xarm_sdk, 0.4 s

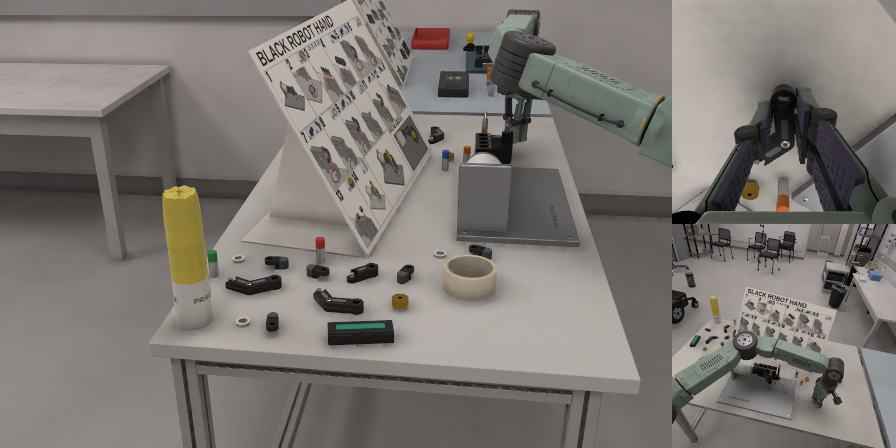R 685 -421 52, 0 0 -100, -88 47 0, 20. Base. Camera 164 1204 609, 48 -77 -43, -85 -52 -2
arm.set_servo_cartesian([684.6, -421.5, 52.2, -179.9, 0.2, -118.3])
arm.set_gripper_position(144)
base.move(0.0, 0.0, 0.0)

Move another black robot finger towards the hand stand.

arm.set_servo_cartesian([684.5, -421.2, 23.1, -179.9, -0.3, -118.3])
arm.set_gripper_position(0)
base.move(-0.1, 0.2, 0.0)
